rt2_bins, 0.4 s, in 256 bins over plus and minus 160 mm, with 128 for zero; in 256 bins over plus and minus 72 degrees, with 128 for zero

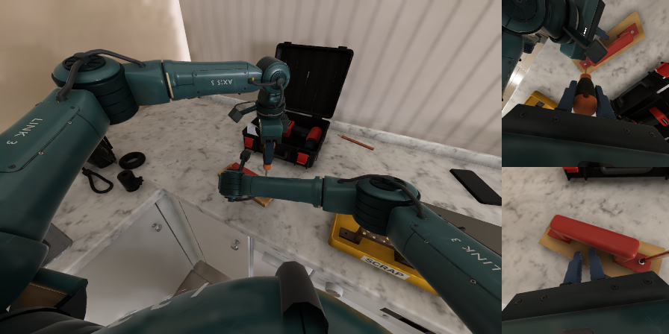R 530 137 34, 67 9 -74, 12 -99 -2, 14. L 518 49 192, 1 -3 -100, 97 23 0, 32. Base. Head 11 43. Camera 109 16 517, 72 15 -68, 20 -98 0

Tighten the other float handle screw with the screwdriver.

0 128 128 128 128 128 128 222 128 128 125 128 128 106 255 128 128 128 128 128
